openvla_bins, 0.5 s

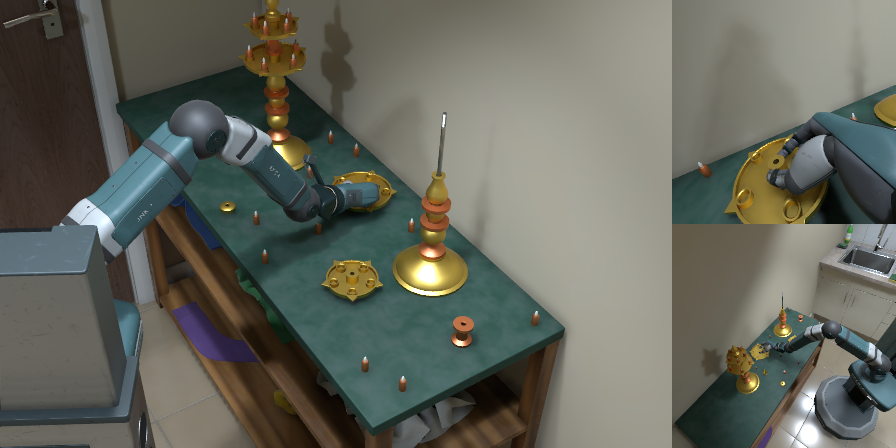R 57 -79 1989, 6 -14 99, 100 5 -6, 9, tips 15 29 124, 15 62 125, 6 44 71. Base. Camera 1253, 0 -76 -65

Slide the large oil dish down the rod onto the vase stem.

130 116 116 128 128 128 0 128 128 128 129 128 127 128 128 125 128 128 128
